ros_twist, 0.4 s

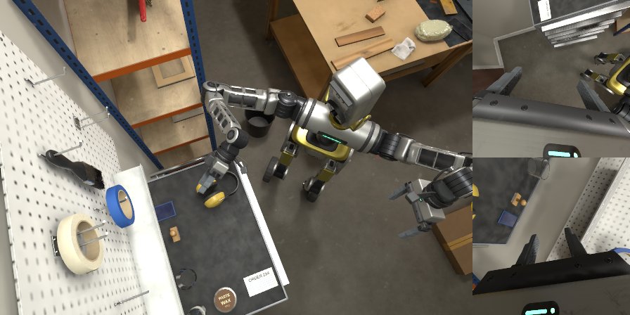R 503 -361 334, 84 -25 -47, 54 36 76, 52. L 365 228 468, 35 -17 -92, -89 -37 -27, 110. Camera 672 -156 1355, -29 -13 -95, -42 91 0

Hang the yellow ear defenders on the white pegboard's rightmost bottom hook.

right_twist: {linear: {x: -0.075, y: 0.070, z: -0.120}, angular: {x: -0.31, y: 0.59, z: 0.22}}
right_gripper: {position: 0.052}
left_twist: {linear: {x: 0.000, y: 0.000, z: 0.000}, angular: {x: 0.00, y: 0.00, z: 0.00}}
left_gripper: {position: 0.110}
